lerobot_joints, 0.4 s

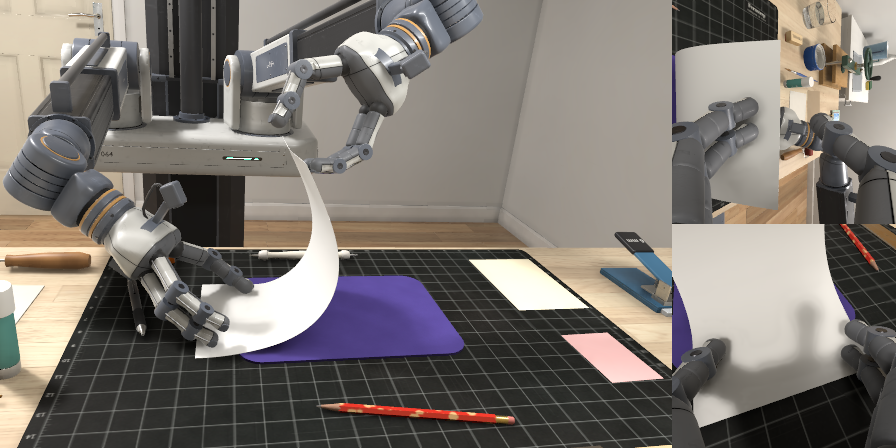R joints -5 86 261 57 -67 5, 796 90 21, 28 80 -52, 95 -29 7, 98, tips 0 -58 146, 12 57 146, -12 57 147. L joints 14 103 271 53 -86 89, 798 164 212, 39 -72 -58, -3 -64 77, 42, tips 0 30 146, 12 -29 147, -12 -29 146. Torso joints 451. Camera 1343 90 329, -91 20 -35, 18 98 8
{"right_j1.pos": -5.4, "right_j2.pos": 85.7, "right_j3.pos": 261.2, "right_j4.pos": 57.3, "right_j5.pos": -66.6, "right_j6.pos": 5.2, "right_grip.pos": 78, "right_thumb_x.pos": 0.0, "right_thumb_y.pos": -58.1, "right_thumb_z.pos": 145.6, "right_index_x.pos": 11.5, "right_index_y.pos": 57.2, "right_index_z.pos": 146.4, "right_middle_x.pos": -11.5, "right_middle_y.pos": 57.0, "right_middle_z.pos": 147.2, "left_j1.pos": 14.5, "left_j2.pos": 102.8, "left_j3.pos": 270.6, "left_j4.pos": 52.6, "left_j5.pos": -86.1, "left_j6.pos": 89.2, "left_grip.pos": 34, "left_thumb_x.pos": 0.0, "left_thumb_y.pos": 30.4, "left_thumb_z.pos": 145.7, "left_index_x.pos": 11.5, "left_index_y.pos": -28.9, "left_index_z.pos": 146.6, "left_middle_x.pos": -11.5, "left_middle_y.pos": -29.2, "left_middle_z.pos": 146.1, "t1.pos": 450.8}

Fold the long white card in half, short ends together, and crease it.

{"right_j1.pos": -5.5, "right_j2.pos": 85.4, "right_j3.pos": 260.5, "right_j4.pos": 56.8, "right_j5.pos": -66.2, "right_j6.pos": 4.1, "right_grip.pos": 79, "right_thumb_x.pos": 0.0, "right_thumb_y.pos": -59.7, "right_thumb_z.pos": 145.5, "right_index_x.pos": 11.5, "right_index_y.pos": 57.3, "right_index_z.pos": 146.2, "right_middle_x.pos": -11.5, "right_middle_y.pos": 57.0, "right_middle_z.pos": 146.2, "left_j1.pos": 11.7, "left_j2.pos": 100.5, "left_j3.pos": 267.7, "left_j4.pos": 53.0, "left_j5.pos": -85.2, "left_j6.pos": 86.9, "left_grip.pos": 33, "left_thumb_x.pos": 0.0, "left_thumb_y.pos": 30.3, "left_thumb_z.pos": 145.7, "left_index_x.pos": 11.5, "left_index_y.pos": -28.9, "left_index_z.pos": 147.0, "left_middle_x.pos": -11.5, "left_middle_y.pos": -29.4, "left_middle_z.pos": 146.0, "t1.pos": 450.3}
